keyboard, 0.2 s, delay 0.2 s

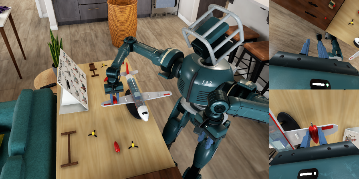R -120 937 1033, 1 100 -1, -97 1 -26, 26. L 270 692 524, -1 100 -1, -49 0 87, 29. Base. Camera 1069, 0 64 77, 100 -1 0

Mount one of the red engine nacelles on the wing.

R> f4 x10
